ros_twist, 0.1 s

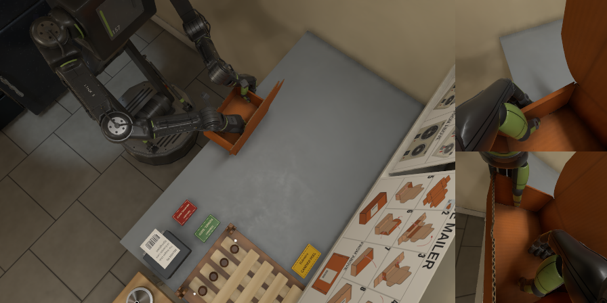R 546 11 819, -3 -5 -100, 55 84 -6, 50, tips 15 14 124, 21 77 125, 4 80 125, -13 81 122, -27 83 109. L 528 177 826, 44 -11 -89, -9 -99 8, 4, tips 15 -29 123, 21 -49 125, 3 -48 125, -12 -47 119, -28 -49 109. Base. Camera 801 -403 1982, -17 27 -95, 80 60 3

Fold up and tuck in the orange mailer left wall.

right_twist: {linear: {x: 0.000, y: 0.000, z: 0.000}, angular: {x: 0.00, y: 0.00, z: 0.00}}
right_gripper: {position: 0.054}
right_thumb: {thumb_x: 0.000, thumb_y: 0.000, thumb_z: 0.000}
right_index: {index_x: 0.005, index_y: 0.012, index_z: 0.002}
right_middle: {middle_x: 0.000, middle_y: 0.000, middle_z: 0.000}
right_ring: {ring_x: 0.000, ring_y: 0.000, ring_z: 0.000}
right_little: {little_x: 0.000, little_y: 0.000, little_z: 0.000}
left_twist: {linear: {x: -0.002, y: -0.005, z: -0.002}, angular: {x: -0.10, y: -0.04, z: 0.04}}
left_gripper: {position: 0.000}
left_thumb: {thumb_x: 0.000, thumb_y: 0.000, thumb_z: 0.000}
left_index: {index_x: 0.000, index_y: 0.000, index_z: 0.000}
left_middle: {middle_x: 0.000, middle_y: 0.000, middle_z: 0.000}
left_ring: {ring_x: 0.002, ring_y: -0.011, ring_z: 0.006}
left_little: {little_x: 0.000, little_y: 0.000, little_z: 0.000}
cmd_vel: {linear: {x: 0.000, y: 0.000}, angular: {z: 0.00}}
